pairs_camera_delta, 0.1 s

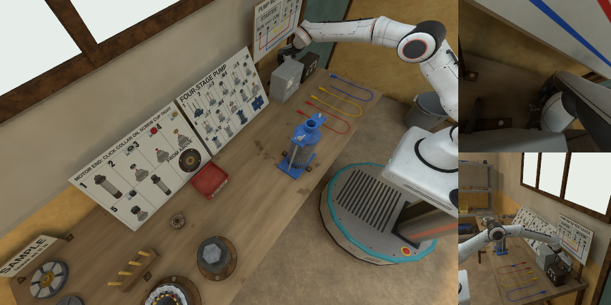R 322 -465 1201, 17 60 78, -31 -72 62, 11, tips 24 44 155, 25 90 156, 9 62 105, -14 57 94, -30 56 85. Base. Camera 802, -8 -53 -84

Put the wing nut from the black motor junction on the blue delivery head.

position x=+1 y=+3 z=+4 grip=-1 thumb thumb_x=+1 thumb_y=+1 thumb_z=+0 index index_x=+0 index_y=+0 index_z=+0 middle middle_x=+0 middle_y=+0 middle_z=+0 ring ring_x=+0 ring_y=+0 ring_z=+0 little little_x=+0 little_y=+0 little_z=+0 | base forward=+0 left=+0 turn_left=+0.0
